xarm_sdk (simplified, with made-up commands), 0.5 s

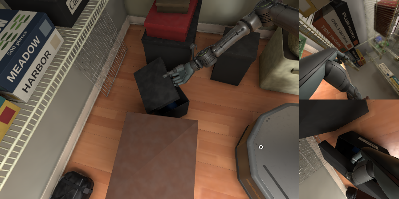R 394 -699 269, 98 -18 -6, -8 -15 -98, 0, tips 17 49 146, 24 67 146, 1 64 148, -14 60 141, -32 74 129. L 424 332 461, 62 -77 12, -78 -63 1, 114, tips 18 13 147, 25 -124 148, 5 -125 149, -15 -125 145, -33 -123 122. Camera 638 -150 1138, -10 -46 -88, -91 40 -10
right.set_servo_cartesian([393.7, -699.0, 268.9, -93.2, -9.4, -99.6])
right.set_gripper_position(0)
right.move_thumb(17.2, 48.5, 146.1)
right.move_index(24.2, 66.9, 145.9)
right.move_middle(1.2, 63.6, 147.7)
right.move_ring(-14.4, 59.5, 141.2)
right.move_little(-32.3, 73.9, 129.4)
left.set_servo_cartesian([423.5, 332.5, 460.9, 3.0, -83.3, 125.9])
left.set_gripper_position(850)
left.move_thumb(17.9, 12.6, 147.0)
left.move_index(25.1, -124.1, 148.4)
left.move_middle(4.7, -124.5, 149.1)
left.move_ring(-14.9, -125.3, 144.7)
left.move_little(-33.4, -123.0, 122.4)

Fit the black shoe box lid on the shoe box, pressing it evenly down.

right.set_servo_cartesian([393.4, -695.2, 267.9, -94.4, -7.8, -92.5])
right.move_thumb(18.5, 79.1, 130.8)
right.move_index(24.2, 54.9, 140.9)
right.move_middle(6.3, 46.6, 137.7)
right.move_ring(-14.2, 59.0, 141.0)
right.move_little(-32.5, 74.3, 129.4)
left.set_servo_cartesian([423.5, 332.6, 460.7, 3.0, -83.4, 125.8])
